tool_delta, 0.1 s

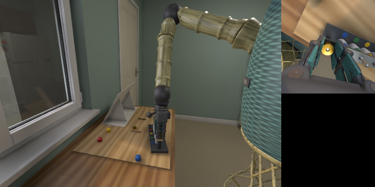R 112 435 685, 0 100 1, -10 -1 100, 27. Base. Camera 563, 0 28 96, 100 -1 0

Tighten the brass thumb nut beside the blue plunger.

R499499501500500557473 B500500500
